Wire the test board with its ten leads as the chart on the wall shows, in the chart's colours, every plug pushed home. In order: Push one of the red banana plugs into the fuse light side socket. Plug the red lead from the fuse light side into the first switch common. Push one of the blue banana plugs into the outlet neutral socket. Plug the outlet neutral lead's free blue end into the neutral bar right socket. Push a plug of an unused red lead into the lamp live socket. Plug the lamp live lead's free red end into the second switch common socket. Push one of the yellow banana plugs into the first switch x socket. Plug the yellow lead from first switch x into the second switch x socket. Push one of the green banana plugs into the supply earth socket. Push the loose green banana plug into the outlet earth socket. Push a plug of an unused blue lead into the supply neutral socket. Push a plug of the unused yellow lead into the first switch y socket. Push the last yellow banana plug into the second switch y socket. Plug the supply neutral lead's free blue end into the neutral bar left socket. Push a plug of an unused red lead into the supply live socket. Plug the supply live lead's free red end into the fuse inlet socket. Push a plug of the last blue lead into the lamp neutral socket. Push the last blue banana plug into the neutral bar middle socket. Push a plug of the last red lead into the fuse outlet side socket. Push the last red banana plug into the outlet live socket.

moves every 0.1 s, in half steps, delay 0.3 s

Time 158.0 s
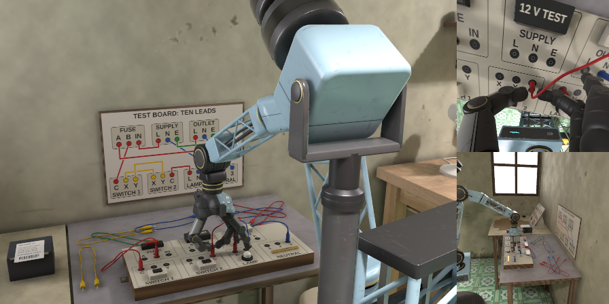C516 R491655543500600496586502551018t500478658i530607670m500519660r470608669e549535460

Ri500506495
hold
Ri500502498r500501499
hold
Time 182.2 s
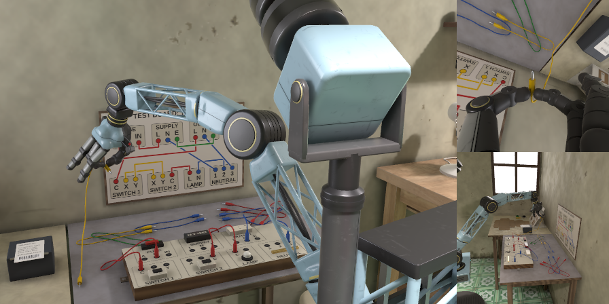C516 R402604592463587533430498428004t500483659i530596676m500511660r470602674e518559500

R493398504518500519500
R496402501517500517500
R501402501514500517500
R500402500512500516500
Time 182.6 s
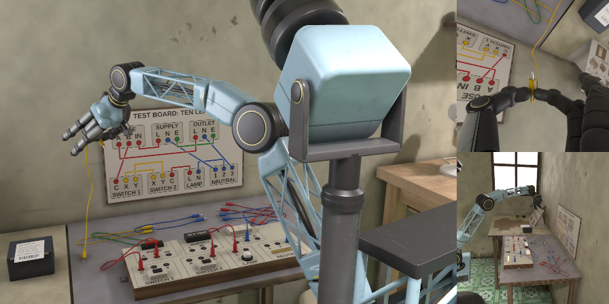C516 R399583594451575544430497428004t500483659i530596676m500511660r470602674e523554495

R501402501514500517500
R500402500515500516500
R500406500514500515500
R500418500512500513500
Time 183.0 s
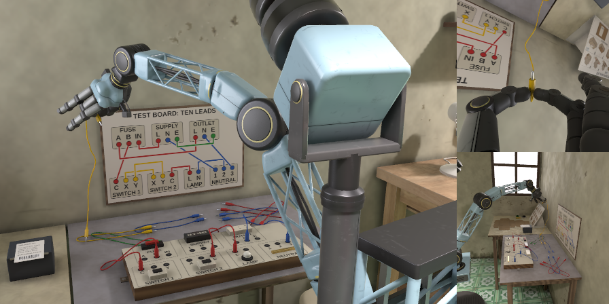C516 R398563595443564551431496428004t500483659i530596676m500511660r470602674e525551492

R500436500508500512500
R500464500507500507500
R499486501503500503500
R500500500
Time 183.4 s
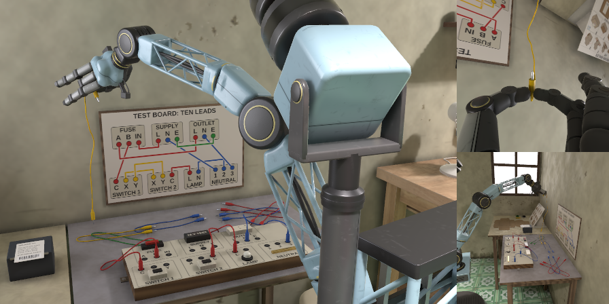C516 R398544595437554556431496428004t500483659i530596676m500511660r470602674e526550490

hold
hold
hold
hold
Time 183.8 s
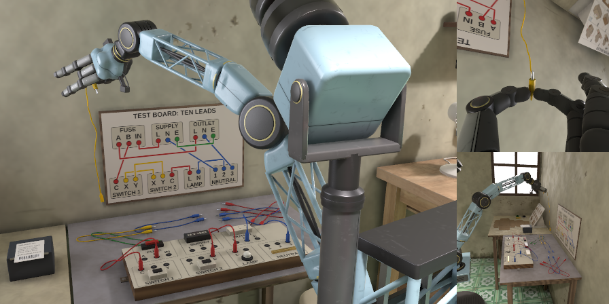C516 R398539595436550558431496427004t500483659i530596676m500511660r470602674e526550490

hold
hold
hold
hold
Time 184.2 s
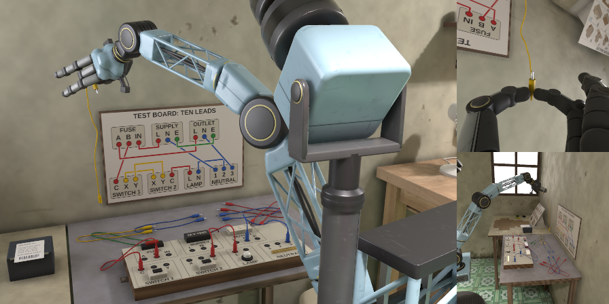C516 R398539595436550558431496427004t500483659i530596676m500511660r470602674e526550490

hold
hold
hold
hold
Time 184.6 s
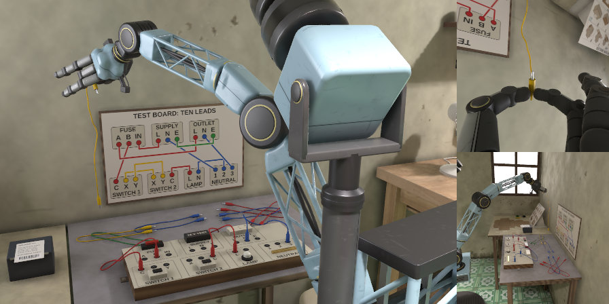C516 R398539595436550558431496427004t500483659i530596676m500511660r470602674e526550490

hold
hold
R521500502500500497500
R548502504499502493500
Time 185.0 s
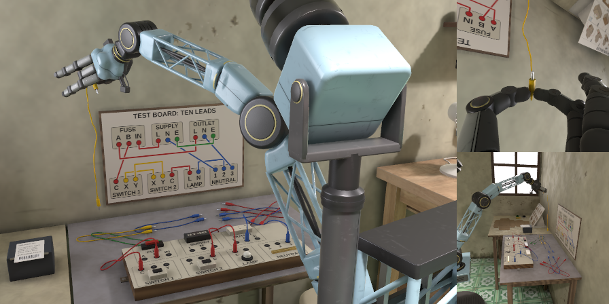C516 R398539595436550558431496427004t500483659i530596676m500511660r470602674e526550490

R576500505496502490500t500511493i500499501m500484491
R589502507495504486500
R595504507493504484500
R596504508493504484500
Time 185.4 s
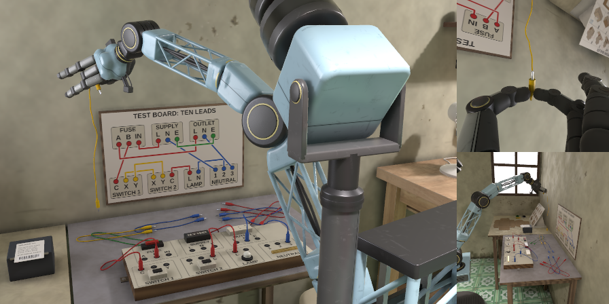C516 R402540595437552558431497428004t500483659i530596676m500511660r470602674e529548488

R599504508495504486500
R597504510495504483500
R597504507495504483500
R596504508493504484500
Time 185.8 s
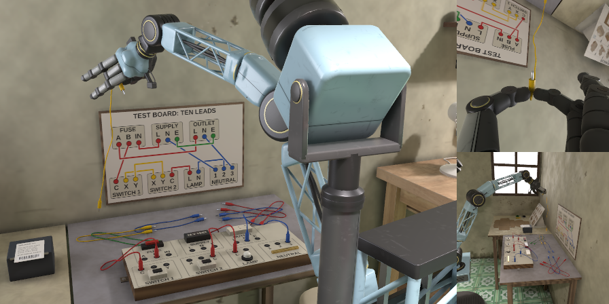C516 R423541597444560557429501430004t500483659i530595677m500511661r470602674e540543483

R597504510493506484500
R596502508493506484500
R595504507493506484500
R595504507493506484500
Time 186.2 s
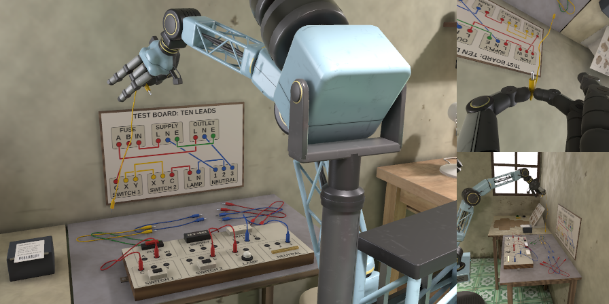C516 R443542598452567557428506431004t500483659i530595677m500511661r470602674e547540479

R586508504492506486500
R565518496489506486500
R532532484485506487500
R497542470480504488500
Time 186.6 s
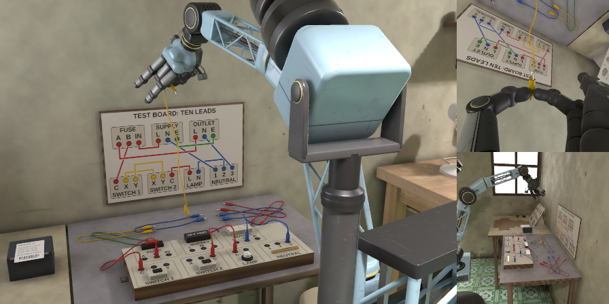C516 R460542599460573556426511433004t500483659i530595677m500511661r470602674e551539476

R473552463478504491500
R466556461476504492500
R466558458475506491500
R463562458475506491500
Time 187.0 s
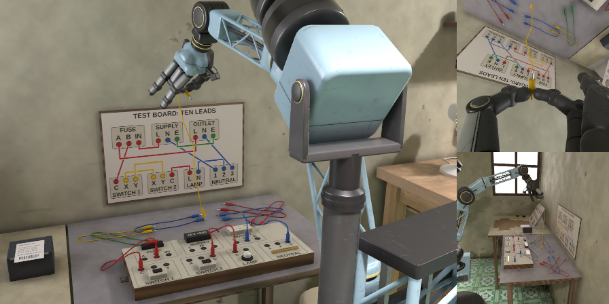C516 R467550595469582548425510435004t500483659i530595677m500511661r470602674e551539477

R463570458475506488500
R463578458473508487500
R463588461474510484500
R463590461474510484500
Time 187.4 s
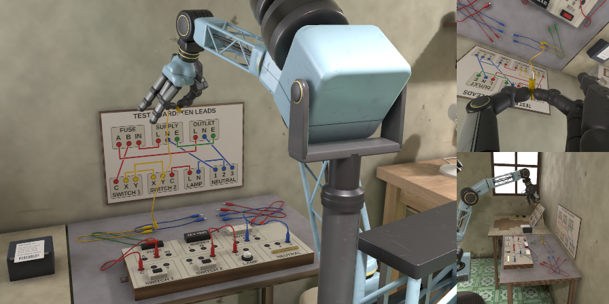C516 R461560588474589537423504436004t500483659i530595677m500511661r470602674e548540479

R463590458472510482500
R464592459474512484500
R466590464475512485500
R470584465480510491500
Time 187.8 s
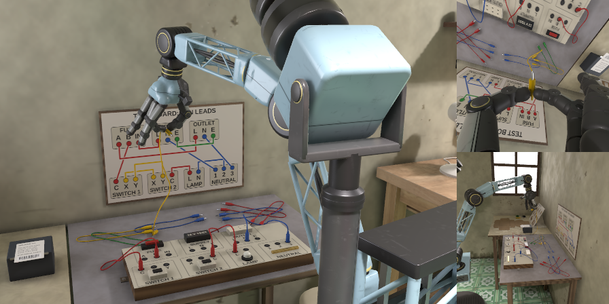C516 R453579578487597520419501442004t500483659i530595677m500511661r470602674e539545486

R478576482493510504500
R489570494508512517500
R498566504521514527500
R501574510526514533500
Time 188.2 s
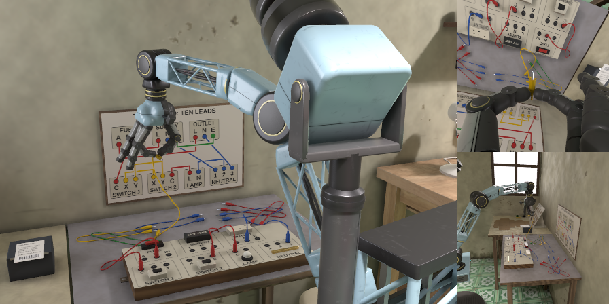C516 R447595571496600507415500447004t500483659i530595677m500511661r470602674e534548490

R504578513529514533500
R507578513530514532500
R505580511532514531500
R507584513532516531500
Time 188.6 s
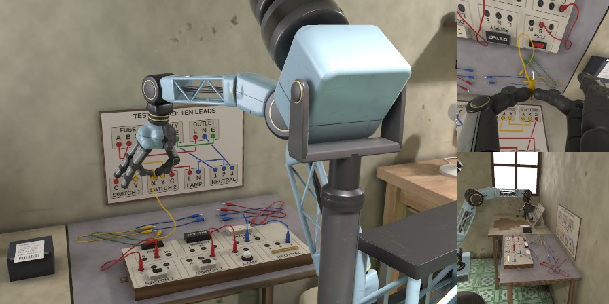C516 R445612572480596520411491456004t500483659i530595677m500511661r470602674e544541478

R505588511530516529500
R503590511525514523500
R503586509519510517500
R503574506512506510500
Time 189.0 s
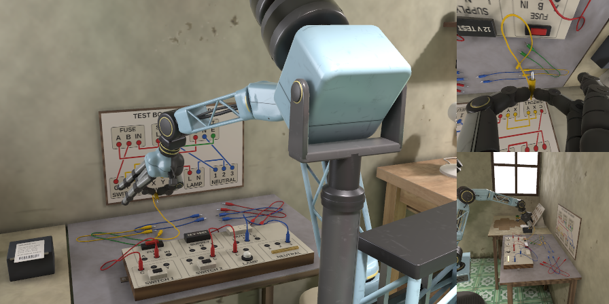C516 R445628575466584541409481463004t500483659i530595677m500511661r470602674e548537469

R501562501508502506500
R500552500
R501548499
R503538500
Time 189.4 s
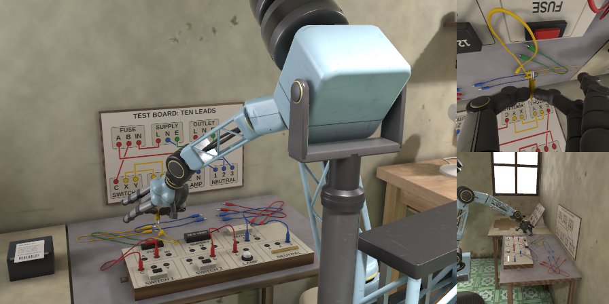C516 R446643577461576552409476466004t500483659i530595677m500511661r470602674e546538470

R500526500
R500512500
hold
hold
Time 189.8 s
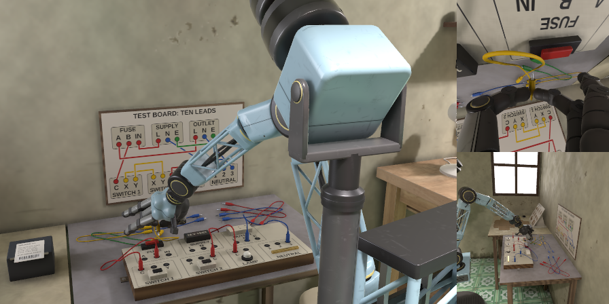C516 R446653577460574554409476466004t500483659i530595677m500511661r470602674e541539471

R500500500
Rt500509494m500486491r500506496
R503504497494500497500t500508495m500488493
R506508492487498495500t500507496m500490494
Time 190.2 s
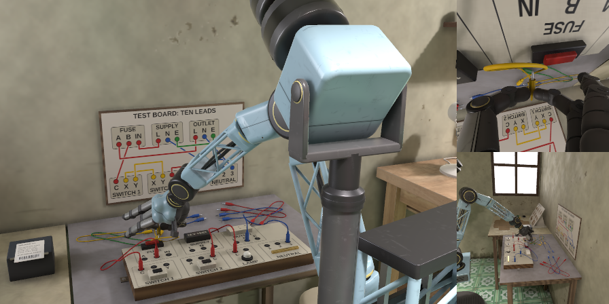C516 R446654577460574554409476466004t500483659i530595677m500511661r470602674e540539471

R507510490483496494500t500506496m500491495
R506508486483494494500t500506497m500492496
R505508485487496495500t500505497
R505508485m500493496
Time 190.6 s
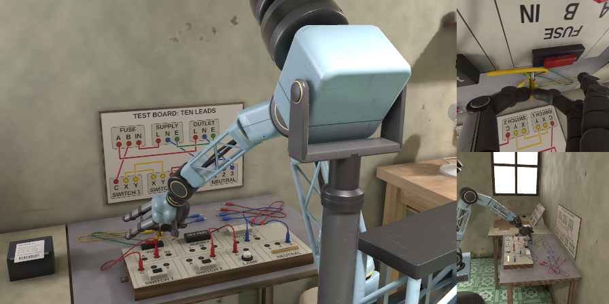C516 R447656576461578550409476467004t500483659i530595677m500511661r470603674e542540473

R506502489492498497500
R506496492483496494500i500500499
R507492499476494492500i500501499m500494496r500506496
R503494497472492491500t500504497i500502499
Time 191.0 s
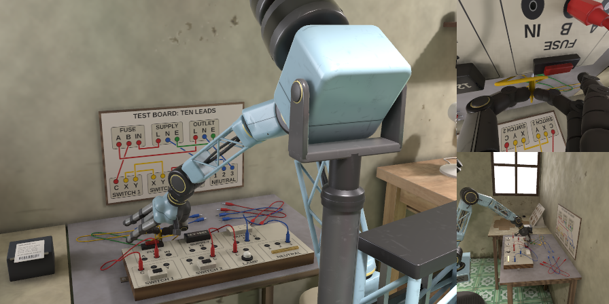C516 R447658573463582543409476466004t500483659i530595677m500511661r470603674e545540477

R503494497473492489500i500503499r500506496e498512535
R503492497475492491500
R502494496475494491500t500504498i500502499m500494497r500506496
R504494499475494491500
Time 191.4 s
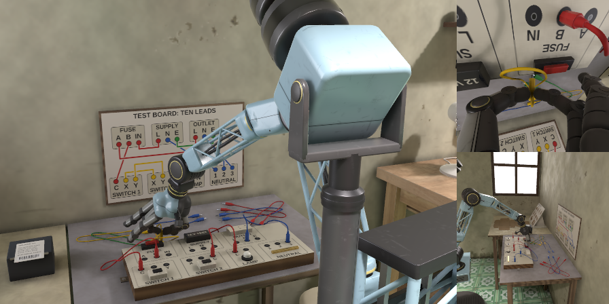C516 R448656572466590528409476466004t500483658i530596676m500511661r470604673e548541482

R503496497473494489500
R502496496473494489500i500501499
R501498499475494491500
R503498497475494491500
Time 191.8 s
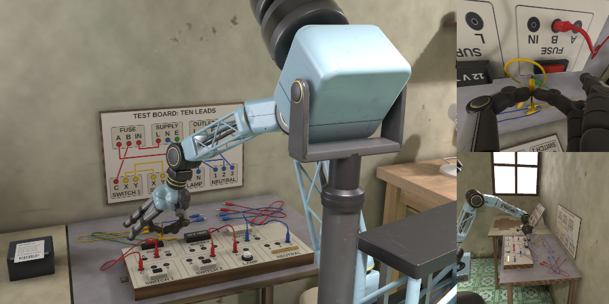C516 R449655570471595511409476466004t500483658i530598675m500511661r470606672e546544489

R503498497475492491500
R502498496473492489500
R502498496473494489500
R502500496475494491500
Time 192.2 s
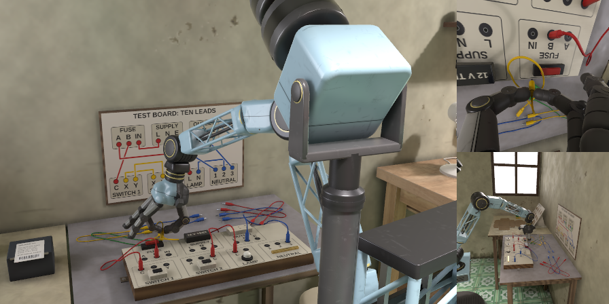C516 R450654569477597493409476466004t500483658i530599674m500511661r470607671e544548497

R502500496483496494500
R501500499492498497500
hold
hold
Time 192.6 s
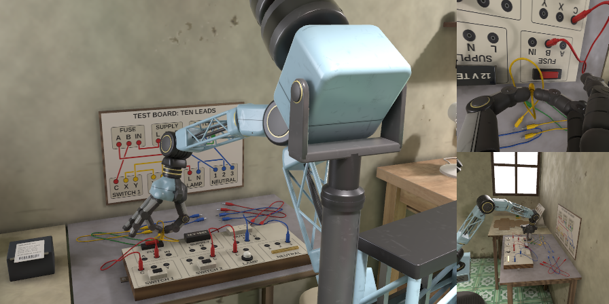C516 R450654568483596476409476466004t500483658i530599674m500511661r470607671e541554507

hold
hold
R500498500t500507496i500504498m500488493r500506496
R499494501t500512493m500481488
R500486503t500515491i500501500m500476484r500503497
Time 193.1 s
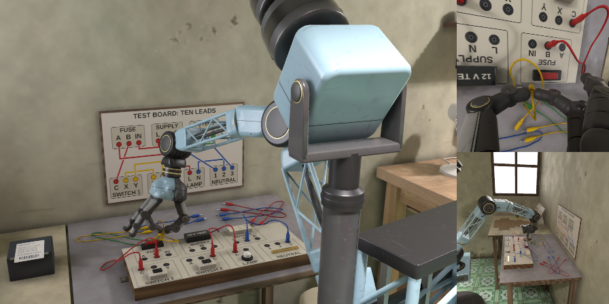C516 R450654568484595474409476466004t500483658i530599674m500511661r470607671e540555509

R498472504i500496502r500499500
R498456504t500516490i500494503r500497502
R497438503m500475483r500492505
R499428496501498499500i500497502
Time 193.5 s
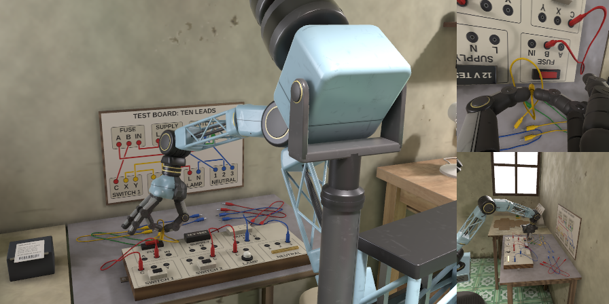C516 R450651568484595474409476466004t500483659i530601673m500511661r470609669e541555508

R499430479503490497500i500498501r500496502
R498440458504482496500i500498501r500498501
R499462435507470493500r500497501
R499480418512460492500
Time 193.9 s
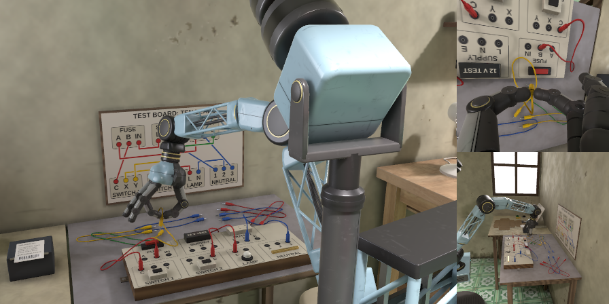C516 R450638567485596475410477464004t500484659i530596676m500511661r470602673e541553505

R498492408514454492500r500497501
R498496405516452493500r500496502
R500500407516452496500
R498504408516454496500
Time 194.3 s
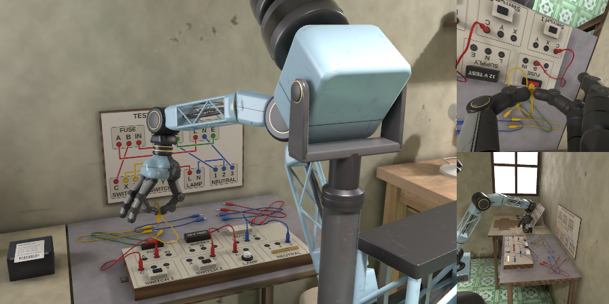C516 R450633554494597478419483444004t500484659i530595676m500511661r470599674e541549498

R498512416514460498500
R498522428510470499500
R498534449504482499500
R501540475503490500500
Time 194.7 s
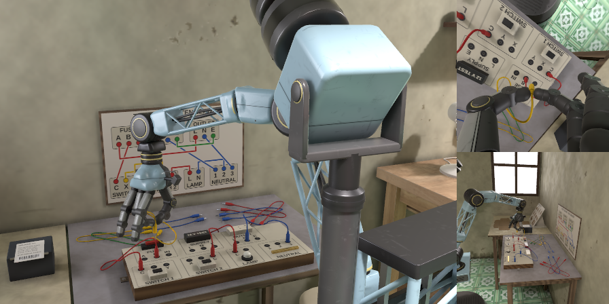C516 R450634536503599489440493420004t500484659i530595676m500511661r470596676e543543485

R500546492
R500542497
R500538500
R500530500
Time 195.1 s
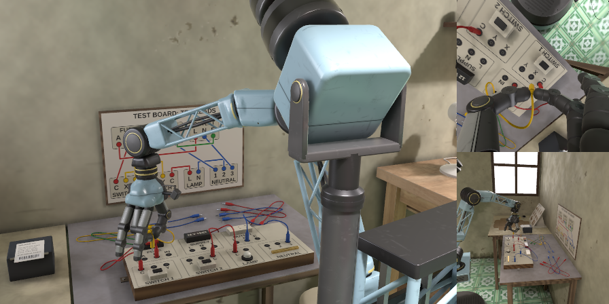C516 R449641528504600493451496413004t500484659i530595676m500511661r470596676e544541479

R501516499
hold
R501500501500500500500
hold
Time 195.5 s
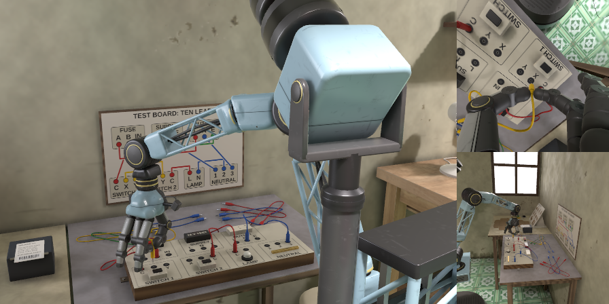C516 R449648527504600493451496413004t500484659i530595676m500511661r470596676e543542481

hold
R500498500
hold
hold
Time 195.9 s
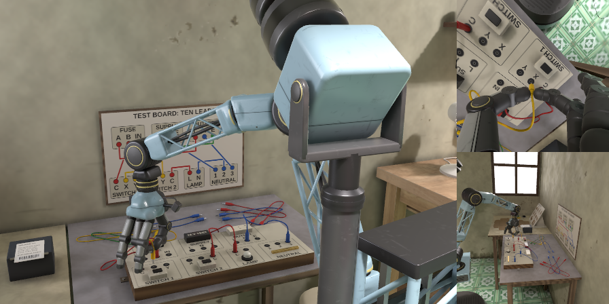C516 R449648528504600493451496413004t500484659i530595676m500511661r470596676e543542481

hold
hold
hold
hold
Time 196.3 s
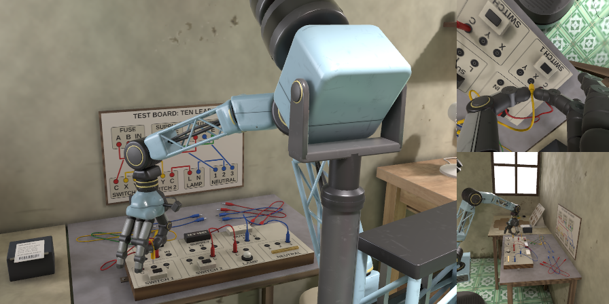C516 R449648528504600493451496413004t500484659i530595676m500511661r470596676e543542481

R500506500501500501500
R501510499504500502500
R503514500504500502500
R503512500504500502500
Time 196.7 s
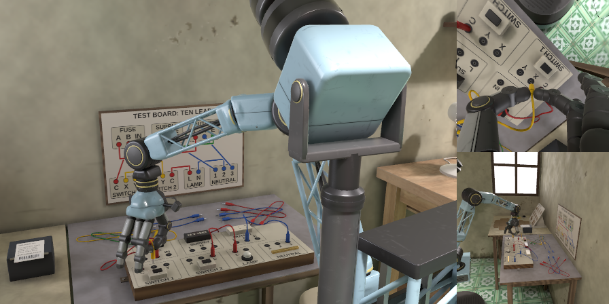C516 R449648528504600493451496413004t500484659i530595676m500511661r470596676e543542481

R501512501
R500510500
R500510500
R500510500
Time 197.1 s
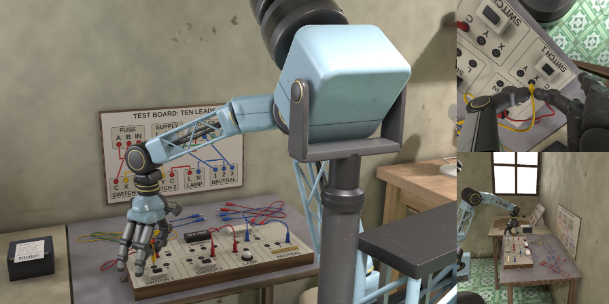C516 R450651528503600496451498413004t500484659i530595676m500511661r470596676e543541480

hold
hold
hold
R500506500
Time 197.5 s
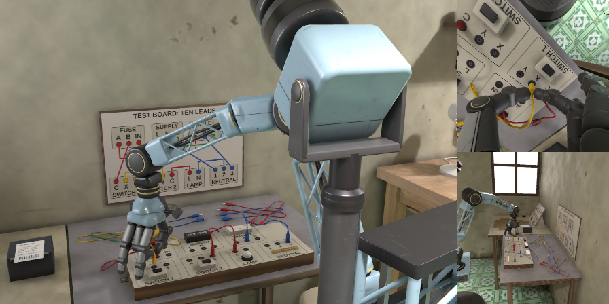C516 R450652528503600496451498413004t500484659i530595676m500511661r470596676e543541481

R500510500
R500514500
R500516500
R501514499
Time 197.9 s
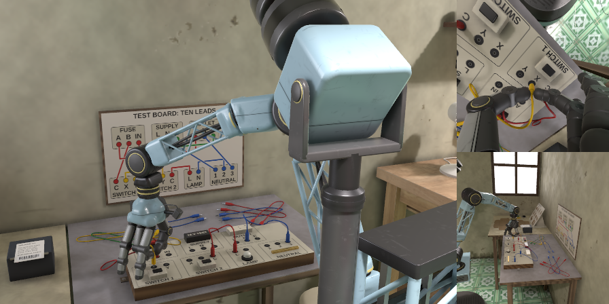C516 R450653528503600496451498413004t500484659i530595676m500511661r470596676e543542481

R501518499
R500520500
R500520500
hold
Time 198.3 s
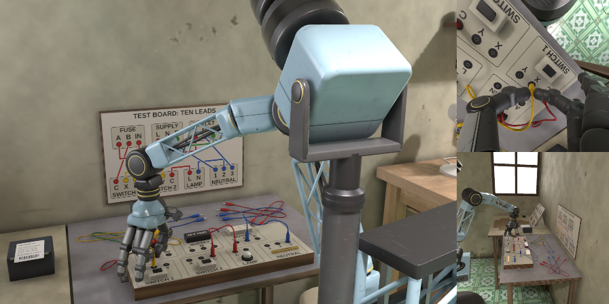C516 R450654528503600496451498413004t500484658i530595676m500511661r470596676e542542481

hold
hold
R503504500
R503498500r500499500
Rt500511493i500507496m500483488r500507496
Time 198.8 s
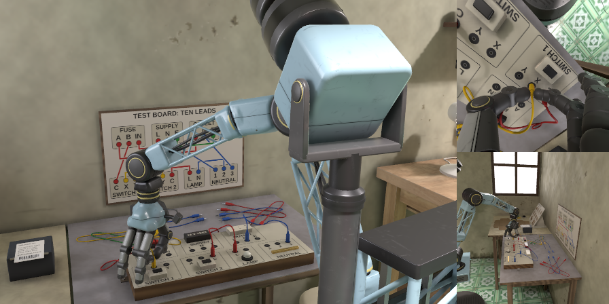C516 R449656528503600496451498413004t500484658i530595676m500511661r470596676e542542482

Rt500501497i500519489m500498495r500517491
Rt500494499i500521488m500508499r500522487
Rt500493499i500517489m500510499r500517488
Ri500513490m500510501
Rm500505501r500508493
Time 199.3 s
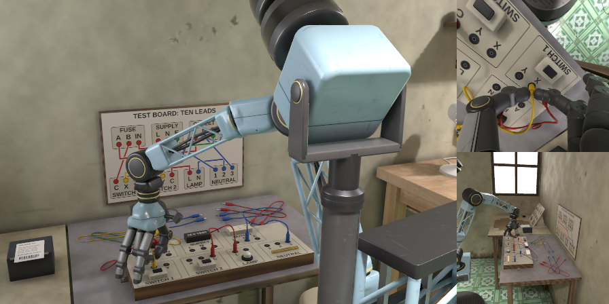C516 R450656528503600496451498413005t500483658i530607670m500511660r470608670e542542482

Rt500499500m500501500
Ri500502498
hold
Rr500501499
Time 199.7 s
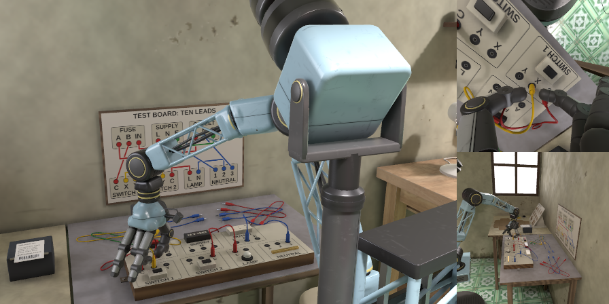C516 R450655528503600496451498413021t500477657i530624658m500521660r470623658e542542481

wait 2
R501494499t500496500m500504500
R503488497t500493500m500507500
R507482496t500490501m500510500
R509480495t500489501m500511501
R511476495t500488506m500511506
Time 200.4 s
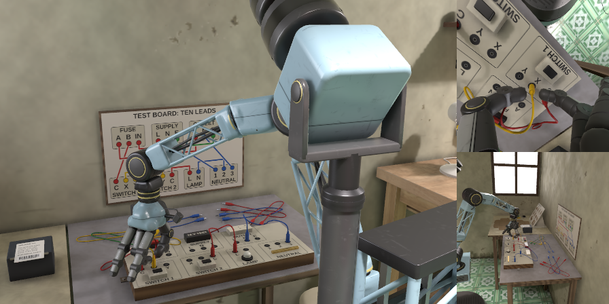C516 R450655528503600496451498413022t500476657i530625657m500522660r470625657e542542481

R513472493t500491508m500510509
R517468492
R517466492t500499502m500497496
R514462495t500508493m500492492
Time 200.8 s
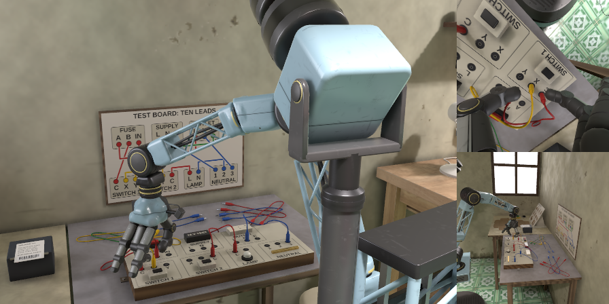C516 R451651526503600496451498413047t500464659i530625657m500534662r470625657e544540478

R511458503499504501500t500512492m500490493
R502460526499512501500t500511493m500490497
R493464554499524501500t500506497m500490499
R484478582497536500500m500495500
